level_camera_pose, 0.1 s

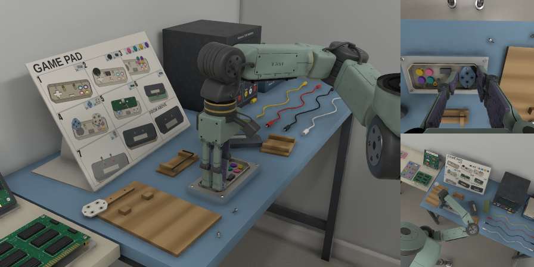R 40 447 783, -1 100 0, -53 0 -85, 37. Base. Camera 487, 0 41 91, 100 0 0
R510612446499600500447500415037 B500500500

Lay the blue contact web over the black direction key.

R510607446499600500446500416049
